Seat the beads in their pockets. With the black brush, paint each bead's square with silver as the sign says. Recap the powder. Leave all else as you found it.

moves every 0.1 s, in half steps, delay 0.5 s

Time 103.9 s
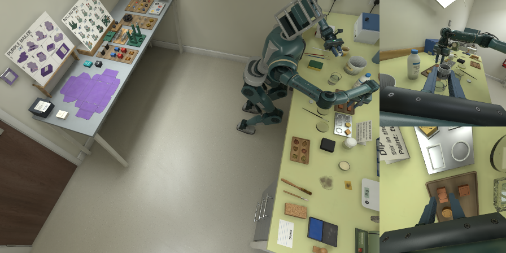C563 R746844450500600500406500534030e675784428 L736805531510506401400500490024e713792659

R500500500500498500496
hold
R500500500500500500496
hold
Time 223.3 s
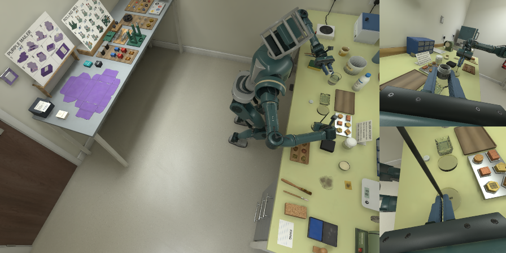C563 R683834417523571566594500467005e595795374 L708805493510506401400500490024e686791620

R529500490
R536500487
hold
R489502504
R467500512
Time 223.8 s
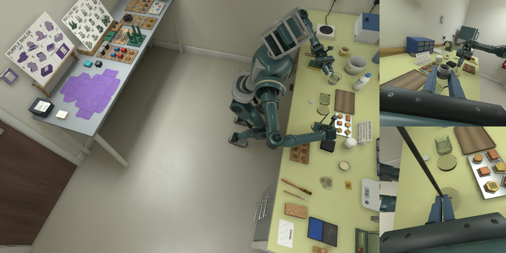C563 R684834416523571566594500467005e597796374 L708805493510506401400500490024e686791620

R458500515
hold
R510500497
R534500489
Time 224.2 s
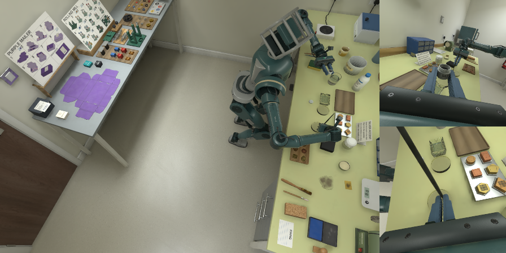C563 R688834415523571566594500467005e600797374 L708806492510506401400500490024e686791620

R542500485
hold
R489502504
R466502511
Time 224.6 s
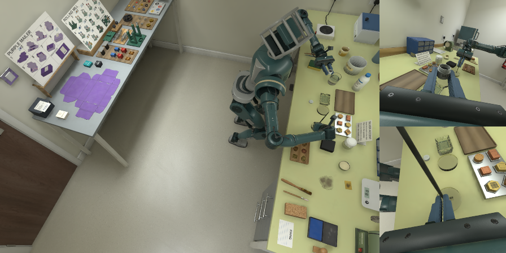C563 R684834416523571566594500467005e596796374 L708805493510506401400500490024e686791620

R458502515
R478500508
R510500497
R534500489
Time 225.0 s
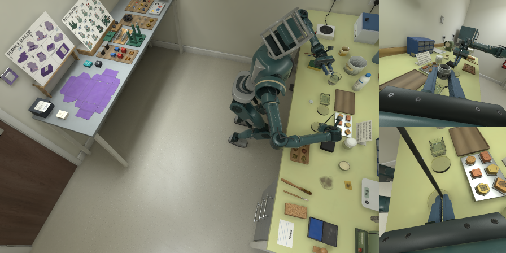C563 R689834415523571566594500467005e601797374 L708806492510506401400500490024e686791620

R540500485
hold
R489500504
R466502511
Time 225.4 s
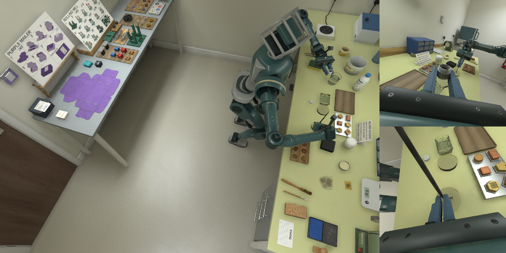C563 R684834416523571566594500467005e596796374 L708805493510506401400500490024e686791620

R459500513
R478500508
R511500496
R534500489
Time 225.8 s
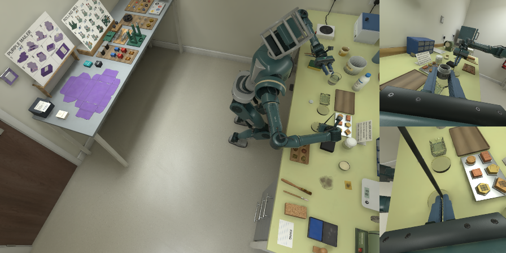C563 R688834415523571566594500467005e600797374 L708806492510506401400500490024e686791620

R541502487
hold
R489502504
R466502511
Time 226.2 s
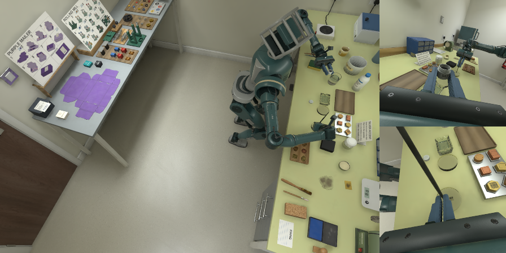C563 R684834416523571566594500467005e596796374 L708805493510506401400500490024e686791620

R459500513
hold
R510500497
R533500488
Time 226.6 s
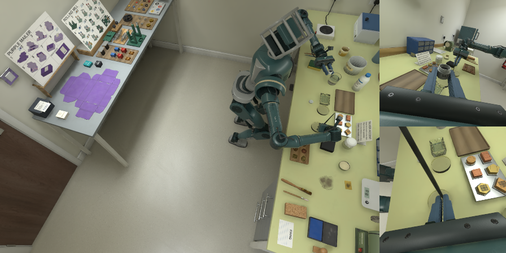C563 R688835415523571566594500467005e600797374 L708806493510506401400500490024e686791620

R540500485
hold
R489502504
R471502510
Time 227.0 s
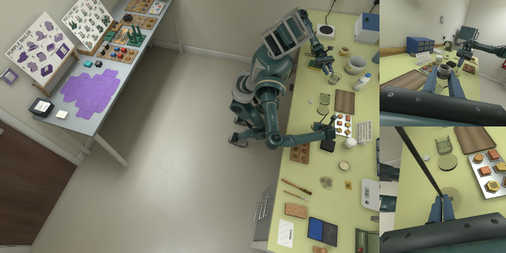C563 R684834416523571566594500467005e596796374 L708805493510506401400500490024e686791620

R470500509
R481500508
R492500504
hold
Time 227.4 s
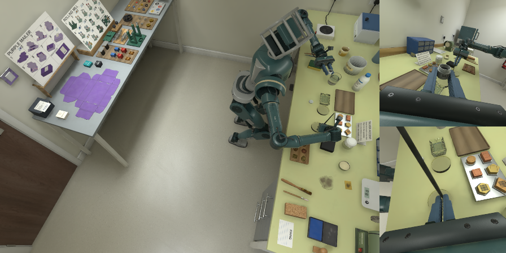C563 R688835415523571566594500467005e600797374 L708806493510506401400500490024e686791620

hold
R500488500
R504476498
R525470491
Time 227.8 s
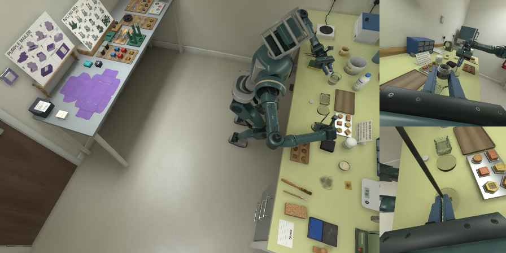C563 R683834417523571566594500467005e596796374 L708805493510506401400500490024e686791620

R550472486
R576482478
R591494473
R599500472
